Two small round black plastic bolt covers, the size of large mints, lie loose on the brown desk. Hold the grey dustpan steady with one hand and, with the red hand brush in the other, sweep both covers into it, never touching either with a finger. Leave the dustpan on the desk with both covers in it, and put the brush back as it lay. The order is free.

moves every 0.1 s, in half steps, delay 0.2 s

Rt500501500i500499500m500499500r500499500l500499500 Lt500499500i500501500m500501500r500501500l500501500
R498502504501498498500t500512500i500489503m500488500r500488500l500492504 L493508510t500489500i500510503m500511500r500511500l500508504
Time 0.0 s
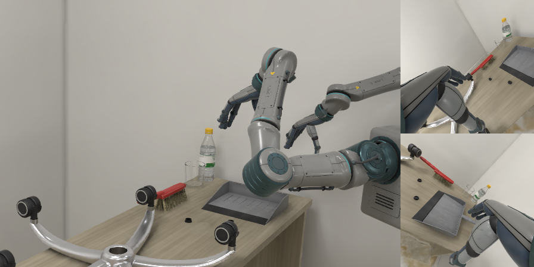C513 R591612702499600501421499561093t515490622i521603619m504605623r487605619l472601598e695541689 L535580628500600500578500438093t515510622i521397619m504395623r487394619l472398598e543587544

R495506509504496497500i500490503 L479520527t500488502i500505502m500503501r500506500l500504502
R490512515507496495500t500511500m500489500r500490499 L464532547t500496500m500504500r500504500
R485518524510494494500i500492502l501495502 L451542563500498500500t500498500i500503501m500504500r500503500
R481524533511492492500t500504500i500496501m500495500r500495500l501494502 L444548572500496500500t500500499m500503499l500503501
R477530540511492492500t500503500i500495501m500496500r500496500 L444550577500496500500t500498500m500503500l500503502
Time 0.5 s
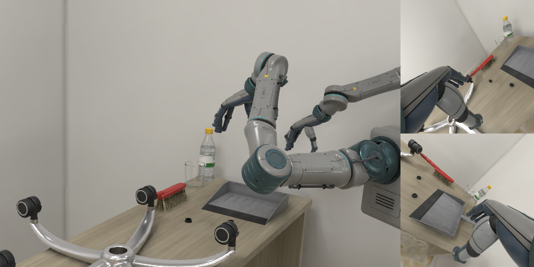C513 R590614705502600505419499559075t515503622i521593622m504592623r488592619l472594602e693541689 L530585636500600500579500438084t515500623i521402621m504401623r487402620l472403601e542586546

R476534542510492494500l500501500 L444550577502494501500t500486500i500507501m500503500
R477534544507494495500t500502500l500502500 L440550575502492501500t500501500i500501500m500501500l500498499
R477534544506496497500t500503500i500498500m500499500r500499500l500499501 L441552573502492501500t500491500i500505501m500503500l500501500
R477534544505496498500t501511499i500494500m500496499 L445556570503492504500t500506499i500497500m500500499l500501500
R477536544505496498500t500503500i500499500m500498500 L447560571503492504500m500499500
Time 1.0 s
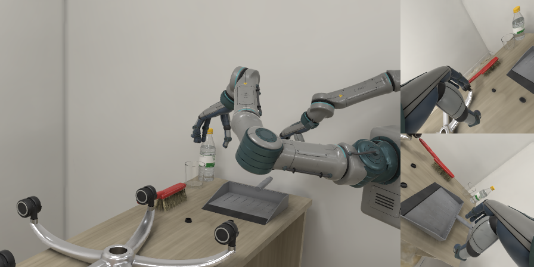C513 R584622716508599513415500553065t515507622i521587623m504588623r488588619l472591604e684545692 L514599656501600499582499442072t515495623i521409622m504406623r488405620l472405602e538578556

R476534542t500498500i500503500m500501500 L449560571502494501500m500499500e489490564
R476534542503498499500i500504500 L449562571502496501500
R475534543505498498500 L449564571502496501500i500499500
R475534543505498498500 L452564570
R475536543503498499500t500499500 L453564572
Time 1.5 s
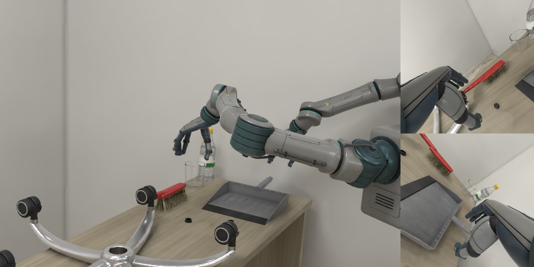C513 R577632728510598517414500551063t515509622i521587623m504587623r488588619l472588605e675553695 L500615675501600499585499447077t515499622i521407622m504406623r488405620l472406602e535573573

R474534541503498499500 L453562572
R474534541503498499500 L453564572501498503500e511526587
R476530537503498499500 L455562569e515536592
R479526532503498499500 L454562571e527544600
R483520525 L461550561
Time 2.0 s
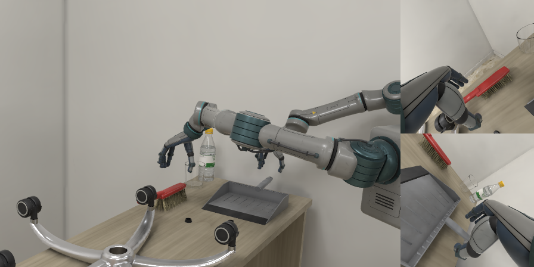C513 R570641740512597519413501550064t515508622i521587623m504587623r488588619l472588605e666563697 L487633695501600499585499448078t515499622i521406622m504406623r488405620l472406602e536575596

R489516517 L473538547
R494508511502500501500 L485522528504498502500
L494508511
hold
hold
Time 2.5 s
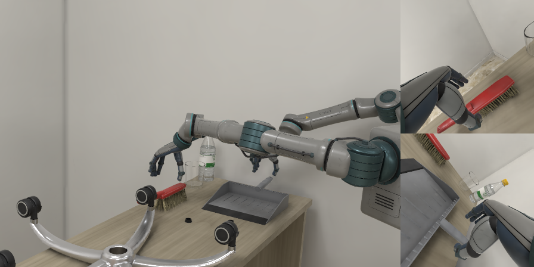C513 R567646745512597520413501549064t515508622i521587623m504587623r488588619l472588605e661571697 L480644707500600500586500448078t515499622i521406622m504406623r488405620l472406602e544585618

R500502500t500501500i500501500m500499500r500498500l500499500 L501504503t500499500i500501500m500501500l500498500
R497518501t500505500i500497500m500495500r500495500l500496501 L501520507500502500500t500495500i500505501m500505500r500509500l500502501
R494538499500498500500r500495500l500497501 L502538510i500504501l500504502
R492548498i500497500m500495500r500495500l500500501 L501548512500502500500t500496500i500507501m500505500r500503500l500507503
R494550499t500502500i500496500m500497500l500499500 L502550510t500497500m500505500r500503500l500506502
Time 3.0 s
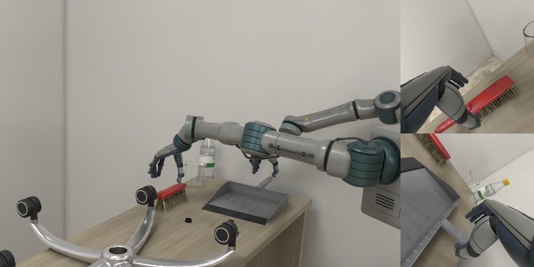C513 R566648745512597521413500549060t515511622i521586623m504584623r488584619l472586605e660572697 L480646708500600500585500448072t515496622i521409622m504409623r488410620l472407602e545586619

R497544501l500497501 L500544504l500503501
R500534500t500502500i500497500m500499500 L500536500t500498500l500502500
R501518498t500505499i500498500m500497500 L502520501t500501500i500499500
Rt500501500i500499500m500499500 L500506500t500494500i500503500m500502500
R500500500t500506499i500497500m500498500 Lt500498500i500501500m500501500l500497499
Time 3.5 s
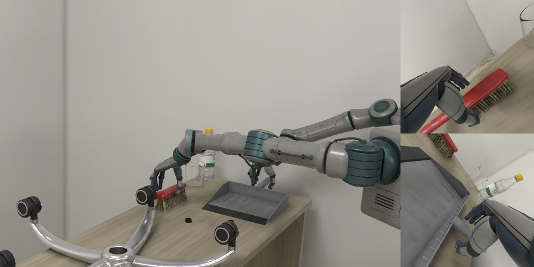C513 R565660745512597521412501548051t515515622i521581623m504581623r488581619l472583606e657579697 L480658709500600500585500447062t515492622i521415623m504414623r488415620l472414605e548593624

Rt500497500i500501500m500501500 Lt500494500i500502500m500502500l500499500
Rt500503500i500496500m500494500r500494500l500494501 Li500503500m500506500r500505500l500497500
Rt500508501i500489500m500488500r500488500l500488501 Lt500490500i500510500m500512500r500511500l500503501
Rt500509500m500488500r500488500l500489501 Lt500491500m500512500r500511500l500506502
Rt500507500i500486499m500488500r500488500l500490501 Li500508500m500512500r500512499l500508502
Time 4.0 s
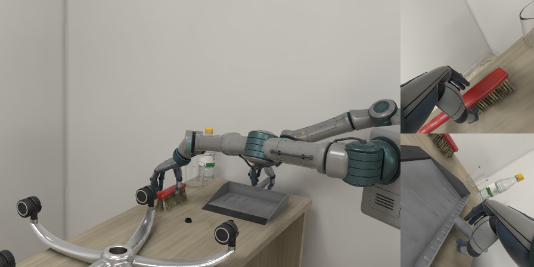C513 R565660745512597521412500548044t515518622i521577623m504576623r488577619l472579607e657580697 L480658710500600500585500447052t515486622i521418623m504419623r488418620l472411604e548594624

Rt500510500i500493500m500495500r500495500l500492500 Lt500499500i500509500m500505500r500506499l500507502
Rt500509500i500495500m500495500r500495500 Lt500509500i500508500r500506500l500509502
Rt500501499i500499500m500499499r500494500l501495500 Lt501492497i500509498m500503498r500505500l500514501
Rt501514494i499491498m500494498l500496500 Lt502474492i499515496m500508497
Rt503528487i499483495m500490496r500496499 Lt504460484i499522493m500513496r500505500l501509500
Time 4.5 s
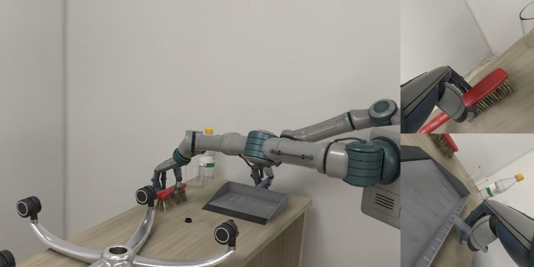C513 R565660745512597521412500548019t515529623i521564623m504563623r488563619l472564608e657579697 L480658710500600500585500447036t515483622i521433623m504431623r488432619l472424608e548594624

Rt504530485i499484494r500495498 Lt503464485i499524492r500507498
Rt504532485i500482494m501489496r501494498l500497500 Lt503463485i499526492m501515496r501508498l500505500
Rt504531485m501489496r501495498 Lt503464485r501508498
Rt503530486 Lt502467487i500524493m501513496r501506498
Rt502527488i498484495m500490496r500496499 Lt502471490i500518495m500510496r500505499
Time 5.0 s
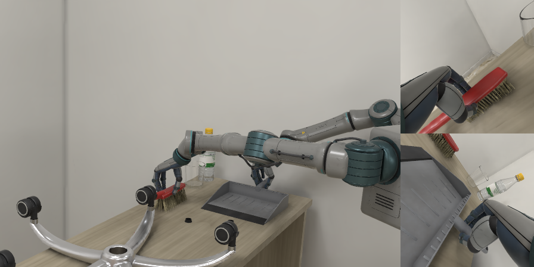C513 R565660745512597521412500548016t516530621i522562622m504562623r488561620l472559608e657580697 L480658710500600500585500447030t516479622i520434623m504434623r488435619l473437608e548594624

R500500500t502524490i498486496m500491497r500497499 Lt500476492i500514496m500508497r500504499
R503500499t501519493i498489497m500493498 L500500500500502500500t499483496i499511498m500506498r500502499
R512500495504504497500t501517494i499490498 L499498497500508500500t499486496i500509498m500505498
R523502487506510497500t500515495i500491498m500494498r500498499 L501492494498516499500t498487497i500509498
R530504482507514495500t500513496 L503486486498526499500t498488497m500504498r500501500
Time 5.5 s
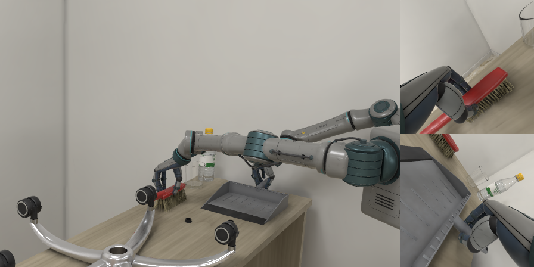C513 R566660745512597521412500548017t516530622i521562623m504562623r488561619l472558608e657579697 L480658709500600500584500446031t516480622i521434623m504435623r487436619l472438608e548594624

R535504480507516495500t500512496i500493498m500495498r500499500 L505478478500532500500t499484497i500510498m500505499
R541504478505518496500 L507472470500534500500t500477494i500512497m500506498r500502500
R542502481501520498500t500514495i499492498 L510472464498536499500t501474492i500514496m500508497r501504499e466488435
R532502487500518500500t501516495m501494498r500498499 L512476464499536497500t501476493e472496438
R518502491501514498500t501518494i500491498r500497499 L514482464499536497500e479498446
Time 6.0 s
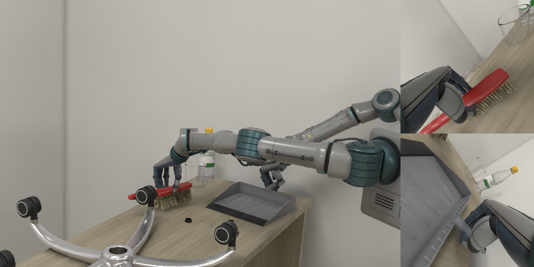C513 R575660740518595524420500560018t516529622i521561623m504561623r487561620l472558608e658570695 L481653704499600499567500426031t515481622i521435623m504435623r487435620l472438608e541589613

R510502494499508497500t501519493i500490497m500493497 L514488469498536499500i499513497r500504499e485502456
L513492471498536499500e489506465
L511492474498536499500e492510476
Rt502522492i499488497m501492497 L512494477498536499500
Rt502525490i499487496m501491496r501496499 L511498479499534497500t501478494m501507498r500503499
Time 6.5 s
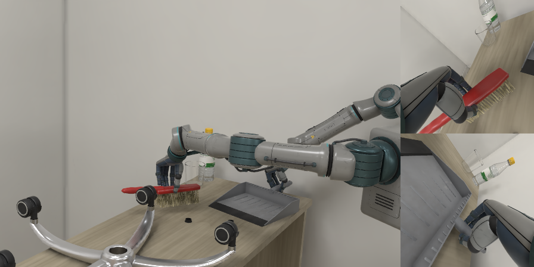C513 R579660738521595523426500567017t515529622i521561622m504561623r487561619l472558608e659567695 L484650696499600498541499409031t515481622i521435623m503435623r488436620l472438608e536589599

Ri499486496 L509496478499536497500t501479494i499512497
Rt502523491i500487497 L509498478498536499500
Ri500488497m500492497 L510498481498536499500t500480494i499511497
Rt502522492 L509498482498534499500t500481495m500506497
Rt502519493i500490497m500493497r500497499 L510500481498536499500
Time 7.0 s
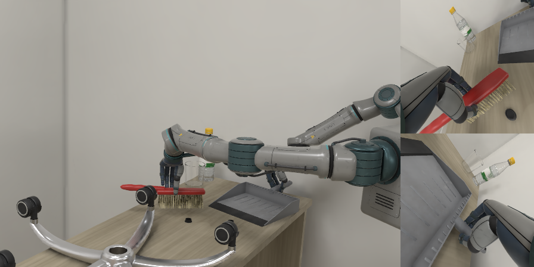C513 R579660738521595523425500567017t515529622i521561622m504561623r488561619l472558608e659567695 L487649689498600497505497400031t515481622i521435623m504435623r487436619l472438608e535592595

Rt501517494i500491498 L508500480498536499500t500479494
Rt501516495i500492498m501494498r500498499 L508500480498536499500t501477494i500513497m501507498
Rt501515495i499493498 L508502480498536499500t501475493i500514497
R500502500t501514496 L508500480498536499500t501474492i500515496m501508497
Ri499494499m500495498r500499500 L510500481498534499500t501475493
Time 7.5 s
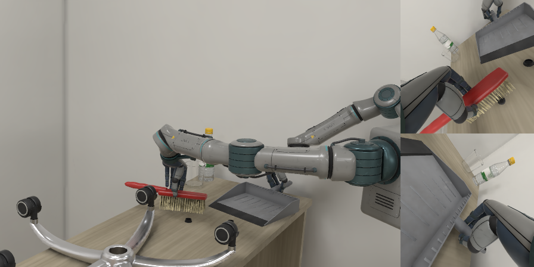C513 R579660738521595522426500567017t515529622i521561622m504561623r487561619l472558608e659567695 L490650683497600497471496404031t516481622i521435623m504435623r487436619l472438608e535593596

L508502480498534499500t500477494i500514497
Rt501516495 L509502478497536501500
Ri500493499m500494498r500497499 L509502478497536501500t500478494i499512497m500507497
L509504475498536499500t500480495i499511497
L509504473498534499500t500481495i499510497m500506498r500502499
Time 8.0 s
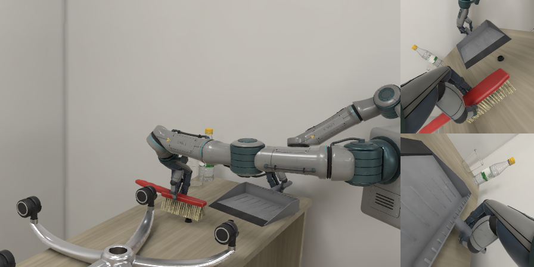C513 R578660738521595522426501567017t515529622i520561622m504561623r487561620l472558608e659567695 L492651677496600496441495419031t515481622i522436623m505435623r487436619l472438608e536594601

L510504472497534501500t500482496i500510498
L510506472496532500500t500480495
L509506475496526498500t501478494i499512497m500507497
L508504481498518499500t501479494
L504502488i499511497
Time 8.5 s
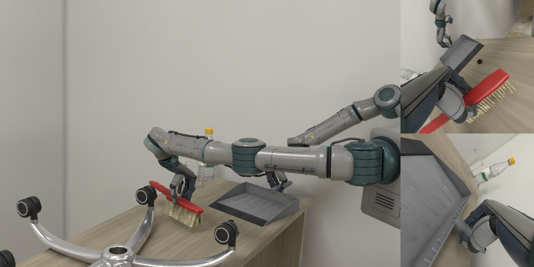C513 R578660738521595522426501567017t515529622i521561622m504561623r487561619l472558608e659567695 L494652670495600496419494442031t515481622i521435623m504435623r487435619l472438608e538595604

Rt501515495r501498499 Lr501502500e498510499
Lt501478494i500512497
L501498503500500500500t501477493i500513496m500508497
Lt501476493i500514497r500503499
Rt501516495m501494497r500499500 Lr500504499
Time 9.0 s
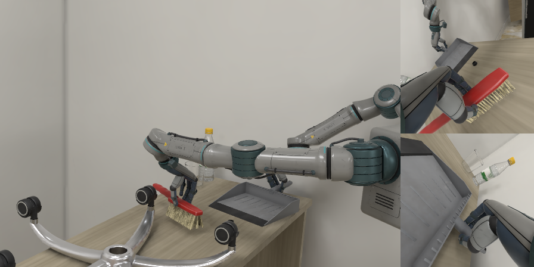C513 R578660738521595522426501567017t515529622i521561622m504561623r488561619l472558608e659567695 L495653668495600496416494447031t515481622i521435623m504435622r488435620l472438608e537597604

Lt501475493m501509497
L500504500t501476493r500503499
L500516500t501478494i499513497m501508497
Rt502518494i500492498r500498499 L505524503t501479494i499512497
Rm500493497 L511524508t500481495i500511497m500507497r500502499
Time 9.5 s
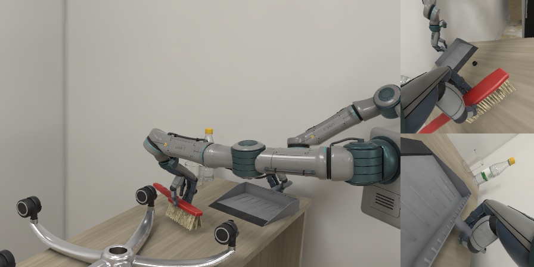C513 R578660738521595522426500567017t515529622i521561622m504561623r488561619l472558608e659567695 L495654668495600496416494447031t515481622i521435623m504435623r487435619l472438608e538597604

L521518516500502500500
L534508525500508500500t500482496i500510498m500507498
L546500533500512500500t500479495i499511498
Rt502519494i499491498 L553502537502514496500t501476493i499513497m501508497
L559502538503510495500t501477494
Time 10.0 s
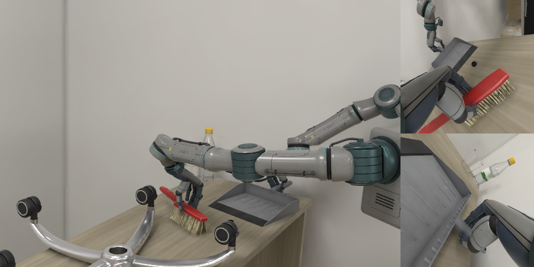C513 R579660738521595523426500567017t515529622i521561622m504561623r488561619l472558608e659567695 L501658672495600496414493450031t515481622i521435623m504435623r487436619l472438608e538599603

L562502537503502495500t500479494i500511497m500507497r501501500
Rt502518494 L560502536503492495500
L558502535503482495500
L551502531503478495500t501478494i499512497m501508497r500502499
L544502528504478497500t501475493i499513497m501509497r500503499e494510477
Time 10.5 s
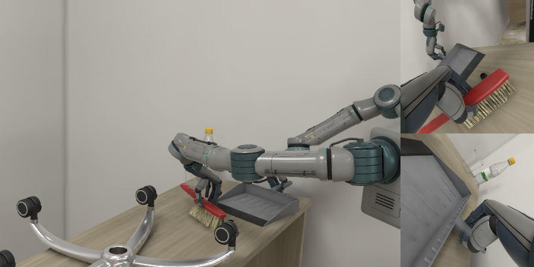C513 R578660738521595522425501567017t515529622i520561622m504561623r488561619l472558608e659567695 L517658682498600499413498451031t515481622i521435623m504435623r488435619l472438608e537599602

L538502527503480499500i499514497
L534502529501484498500r500502500
L533502531501490498500t502475493
L536502535t502477494i500513497
Rt502517494i500492498r500499500 L536500535t501478494i500512497m500508497r500503499
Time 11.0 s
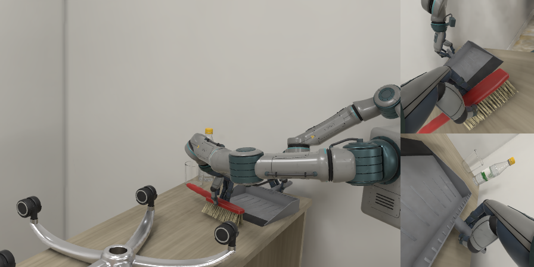C513 R579660738521595522426501567017t515529622i520561622m504561623r488561619l472558608e659567695 L529658690500600500423500436031t515481622i521435623m504435623r488435619l472438608e536600597

L534498534t501479495
L534496534t501480495i499511497
L533496536t501479495r500502500
L533496536
L532500533t501477494i500513497
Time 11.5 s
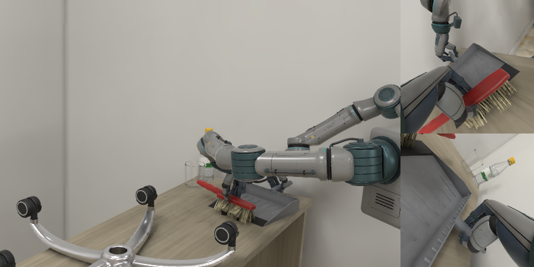C513 R579660738521595523426501567017t515529622i521561622m504561623r487561619l472558608e659567695 L538657699500600500424500436031t515481622i521435623m504435623r488435619l472438608e538599603

L532500533t501476493m501509496r500503499e512510524
L532500530t501475493r500504499e511508522
Rr500498499 L519490519
L499468502
L487454486t501476493
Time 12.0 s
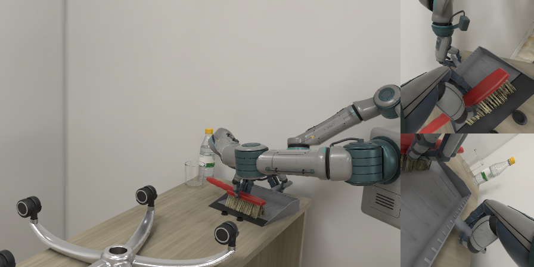C513 R579660738521595522426500567017t515529622i521561622m504561623r487561619l472558608e659567695 L547656708500600500423500436031t516481622i521435623m505435622r487436619l472438608e540600610

L484452483
L490466488t501477494i499512497m500508497
L496484495500498500500
L498496499t501478494
Li499511497r501503499
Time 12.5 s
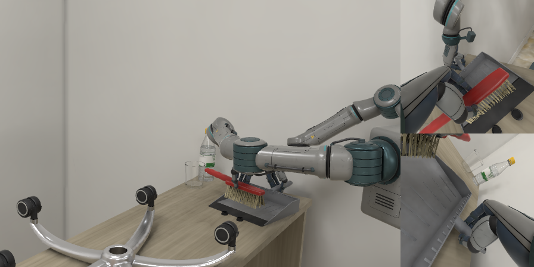C513 R579660738521595522426501567017t515529622i521561622m504561623r487561619l472558608e659567695 L545647705500600500424500435031t516481622i521435623m504436622r487436619l472438608e539595607

hold
L493500492
R502500501502500496500 L480504478
R501500503505500496500 L463510463t500477494i500512497r500502499
R503500504505500496500 L448514448500496500500e486508459
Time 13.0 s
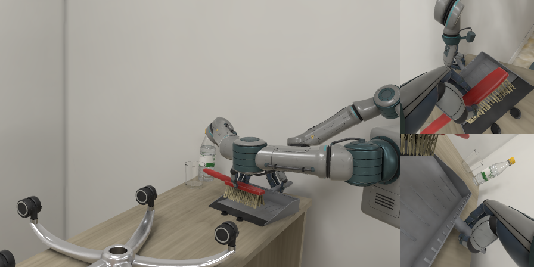C513 R579660738521595522425501567017t515529622i521561622m504561623r487561619l472558608e659567695 L544647704500600500424500435031t516481622i520435623m504436622r488436619l472438608e538595607

R503500504503500495500 L441516440500492500500e485510447
R503500504503500495500 L441516440500490500500e488508446
L448516448500490500500
R501500503501500498500 L463514463500494500500
L480510478498496499500
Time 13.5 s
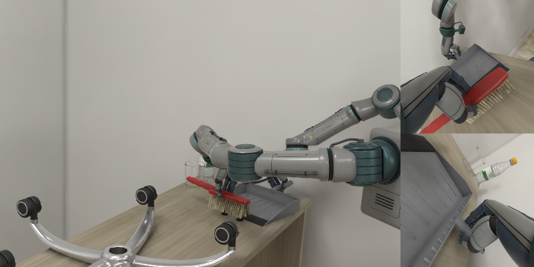C513 R579660739525593525426502567017t516529622i521561622m504561623r487561619l472558608e657567694 L529651689500600500428500431031t516481622i521435623m504436622r488436619l472438608e535597594

Rt501518494r500499500 L491502491
hold
hold
hold
L503510504
L504522505
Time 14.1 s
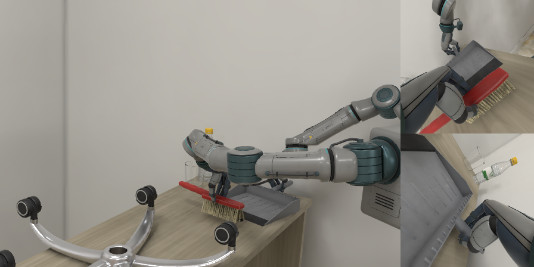C513 R579660739526593525426502567017t516529622i521561622m504561623r487561619l472558608e657567694 L525653685500600500430500429031t516481622i521435623m504436622r488436619l472438608e534597590

L504526505
L503522504
L504514502
hold
hold
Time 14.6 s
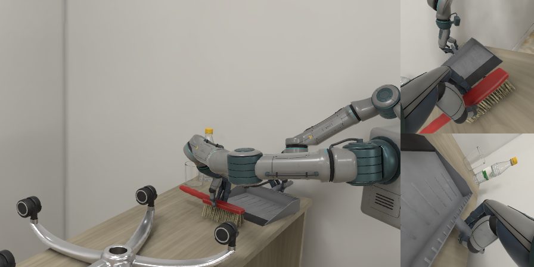C513 R579660739526593525426502567017t516529622i521561622m504561623r487561619l472558608e657567694 L526658686500600500430500429031t516481622i521435623m504436622r488436619l472438608e535599591

L513504514t500476493m500509496r500501500
L527502530
L537502542
L538502545t500475493i500513497r500502499
L537500542e509508530
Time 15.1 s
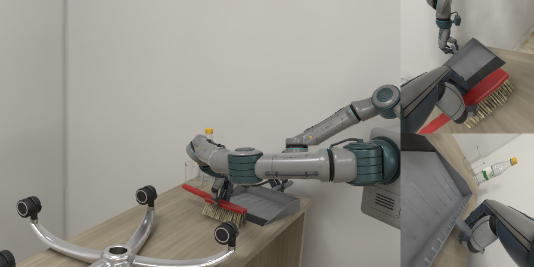C513 R579660739526593525426502567017t516529622i521561622m504561623r487561619l472558608e657567694 L529658689500600500430500429031t515481622i521435623m504436622r488436619l472438608e535598594

L535498541
L535496541
L535494541
Rt500518494i500493498 L532498537t502477494i499512497r500502500
L531500536
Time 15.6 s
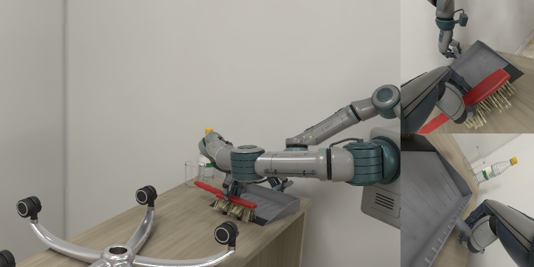C513 R579660739526593525426502567017t515529622i521561622m504561623r487561619l472558608e657567694 L539657701500600500430500429031t514481622i521435623m504435622r487435619l472438608e537599603

L531500536
L527496530
L511480513r501503499
Rt500517494 L494460495e494490490
L486450484e490486481
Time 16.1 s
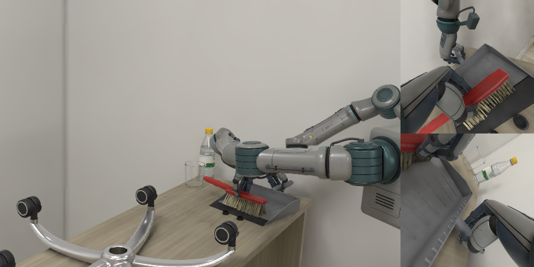C513 R579660739526593525426502567017t515529622i521561622m504561623r487561619l472558608e657567694 L547657710500600499430500429031t515481622i521435623m504435622r487435619l472438608e541598611

L486456484e490484484
L491472491e496492491
Le499500497
hold
hold
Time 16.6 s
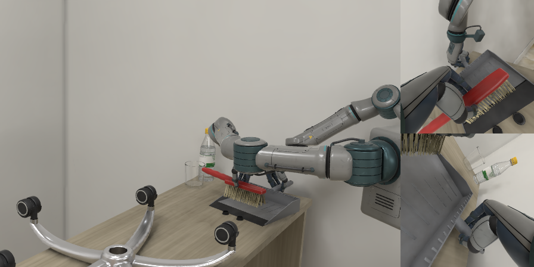C513 R579660739526593525426502567017t515529622i521561622m504561623r487561619l472558608e657567694 L545647708500600500430500429031t515481622i521435623m504435622r488436619l472438608e539595608

R504500505 L487500486
R507500508 L471504469
R511500513 L455508449
R513500514 L443512436
R513500514 L439514432
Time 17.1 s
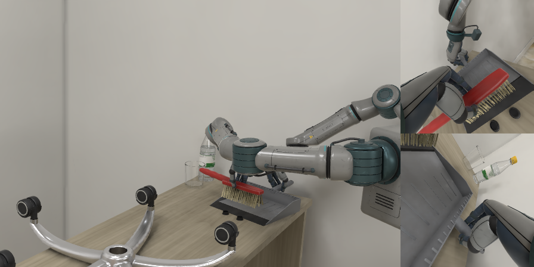C513 R580660740526593525426502567017t515529622i521561622m504561623r487561619l472558608e658567694 L542647705500600500430500429031t515481622i521435623m504435622r488436619l472438608e538595605

R511500513 L437516431
R507500508 L442516434
L447518438e495508457
L459516449e497510467
L471510465
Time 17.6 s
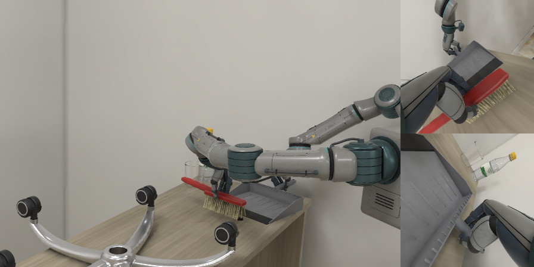C513 R583660743526593525426502567017t515529622i521561622m504561623r487561619l472558608e660567695 L525652687500600500430500429031t515481622i521435623m504435622r488436619l472438608e534596591

L484502483
hold
hold
hold
R501502498504500497500 L516514517r499501500
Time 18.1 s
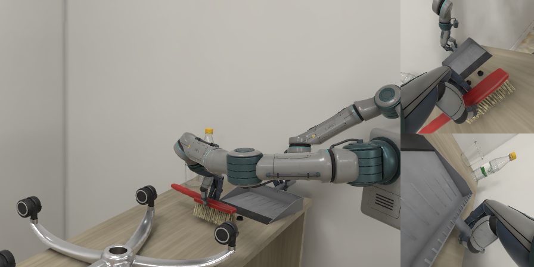C513 R583660743526593525426502567017t515529622i521561622m504561623r487561619l472558608e660567695 L518654678500600500430500429031t515481622i521435623m504435622r488436619l472438608e534597586

R499502497507500495500 L533526540
L558520566
L577506590r500503499e514508559
L587498600e519508576
L586494599e524504578
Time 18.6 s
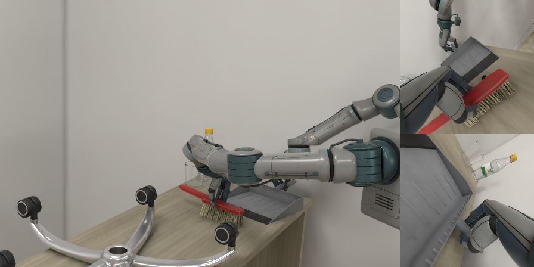C513 R583660743528592528426502567017t515529622i521561622m504561623r487561619l472558608e658567694 L527658689500600500430500429031t515481622i521435623m504436622r487435619l472438608e535598592

L577492590
L568492581502500501500
L551498558
L530500534
L506478510
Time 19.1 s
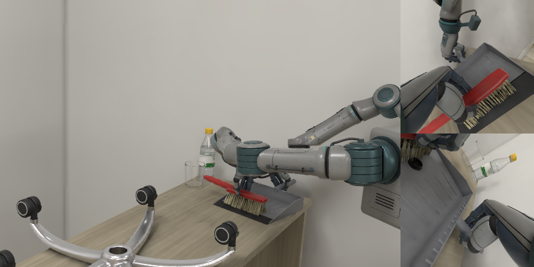C513 R583660743528592528426502567017t515529622i521561622m504561623r487561619l472558608e658567694 L547656712500600500430500429031t516481622i521435623m504436622r487436619l472438608e542599613

L491458491
L483452480
Rt502518494r501498499 L483458480e488492476
L489476487e493498487
hold
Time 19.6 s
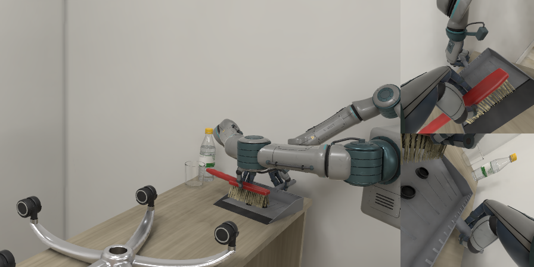C513 R583660743528592528426502567017t515529622i521561622m504561623r487561619l472558608e658567694 L549649713500600500430500429031t516481622i521435623m504436622r487436619l472438608e542595614

hold
hold
Rt501509498i500497500m500497499r500499500 L489498499500492500500
Rt500499500i500499500m500499500r500499500 L475496496500482500500
Rt500498500i500502500m500502500r500502500l500502500 L455492490500472500500
Rt500496500i500504501m500504500r500505500l500505500 L439492486500466500500
